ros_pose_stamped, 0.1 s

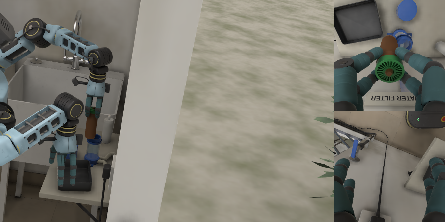R 242 -403 1046, 0 0 -100, 0 100 0, 112, tips 19 -66 131, 19 66 131, -19 66 131, -19 -66 131. L 431 -79 1083, 0 1 -100, 39 92 1, 16, tips 19 16 131, 19 -16 131, -19 -16 131, -19 16 131. Base. Camera -143 -1748 1913, 43 81 -40, 90 -39 17
right_pose: {position: {x: 0.2425, y: -0.4028, z: 1.0459}, orientation: {x: 0.000, y: -1.000, z: 0.000, w: 0.000}}
right_gripper: {position: 0.1117}
right_thumb: {thumb_x: 0.0186, thumb_y: -0.0659, thumb_z: 0.1311}
right_index: {index_x: 0.0186, index_y: 0.0657, index_z: 0.1312}
right_middle: {middle_x: -0.0186, middle_y: 0.0657, middle_z: 0.1312}
right_ring: {ring_x: -0.0186, ring_y: -0.0657, ring_z: 0.1312}
left_pose: {position: {x: 0.4307, y: -0.0791, z: 1.0832}, orientation: {x: 0.197, y: 0.980, z: 0.004, w: 0.002}}
left_gripper: {position: 0.0160}
left_thumb: {thumb_x: 0.0190, thumb_y: 0.0158, thumb_z: 0.1306}
left_index: {index_x: 0.0186, index_y: -0.0165, index_z: 0.1308}
left_middle: {middle_x: -0.0186, middle_y: -0.0163, middle_z: 0.1305}
left_ring: {ring_x: -0.0186, ring_y: 0.0160, ring_z: 0.1305}
base: {forward: 0.0000, left: 0.0000, turn_left: 0.000}

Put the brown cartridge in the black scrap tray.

right_pose: {position: {x: 0.2427, y: -0.4027, z: 1.0458}, orientation: {x: 0.000, y: -1.000, z: -0.001, w: 0.001}}
right_thumb: {thumb_x: 0.0186, thumb_y: -0.0658, thumb_z: 0.1312}
left_pose: {position: {x: 0.3928, y: -0.1207, z: 1.0589}, orientation: {x: 0.197, y: 0.980, z: 0.003, w: 0.000}}
left_gripper: {position: 0.0015}
left_thumb: {thumb_x: 0.0182, thumb_y: 0.0055, thumb_z: 0.1270}
left_index: {index_x: 0.0186, index_y: 0.0018, index_z: 0.1233}
left_middle: {middle_x: -0.0186, middle_y: 0.0009, middle_z: 0.1232}
left_ring: {ring_x: -0.0186, ring_y: -0.0012, ring_z: 0.1232}
